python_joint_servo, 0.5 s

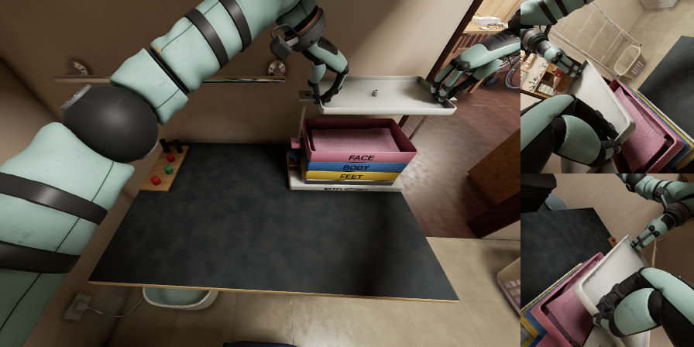R joints 99 64 -41 44 161 -136 -30, 627 -352 277, 14 0 -99, -4 100 0, 0, tips 14 35 104, 18 44 105, 3 44 105. L joints 114 22 -48 52 122 -95 -6, 614 -99 275, 14 1 -99, -4 100 1, 0, tips 13 -34 103, 18 -43 104, 3 -44 105. Torso joints 130. Base. Head 3 32. Camera 232 3 471, 66 5 -75, 5 -100 -2
right.servo_j([1.732, 1.125, -0.715, 0.773, 2.808, -2.372, -0.523])
right.gripper.move(0.000)
right.move_thumb(0.014, 0.035, 0.104)
right.move_index(0.018, 0.044, 0.105)
right.move_middle(0.003, 0.044, 0.105)
left.servo_j([1.984, 0.375, -0.846, 0.902, 2.137, -1.664, -0.108])
left.gripper.move(0.000)
left.move_thumb(0.013, -0.034, 0.103)
left.move_index(0.018, -0.043, 0.104)
left.move_middle(0.003, -0.044, 0.105)
torso.move(0.130)
base.move(0.000, 0.000, 0.000)
head.move(0.054, 0.559)

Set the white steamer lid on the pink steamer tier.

right.servo_j([1.704, 1.122, -0.703, 0.790, 2.785, -2.344, -0.543])
right.move_thumb(0.018, 0.068, 0.084)
right.move_index(0.016, 0.023, 0.092)
right.move_middle(0.004, 0.032, 0.097)
left.servo_j([1.964, 0.381, -0.856, 0.930, 2.119, -1.652, -0.095])
left.move_thumb(0.017, -0.065, 0.085)
left.move_index(0.016, -0.023, 0.093)
left.move_middle(0.005, -0.031, 0.097)
head.move(0.054, 0.557)
